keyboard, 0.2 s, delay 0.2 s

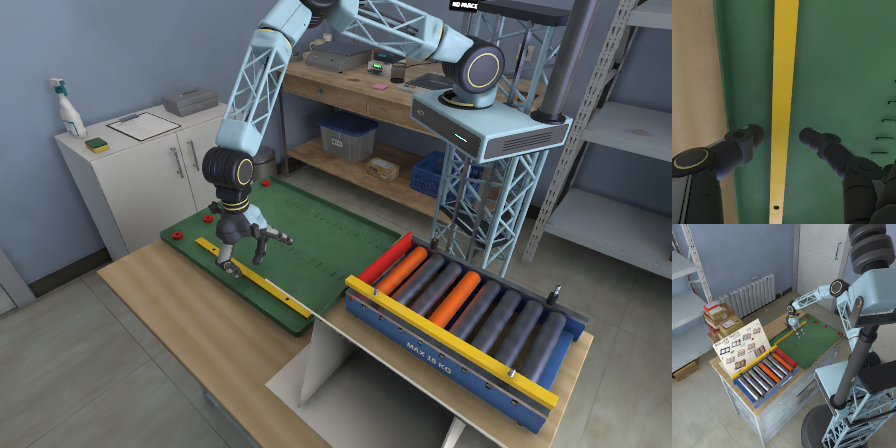R -230 673 729, 0 100 0, 64 0 77, 39, tips 0 -35 176, 30 125 156, 0 28 178, -30 124 157. Base. Camera 715, 0 60 80, 100 0 0

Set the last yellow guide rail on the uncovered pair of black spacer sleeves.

> a2 f1 s1 i1 x9 thumb 0 -1 0 index 0 0 1 middle 0 -2 0 ring 0 0 -1
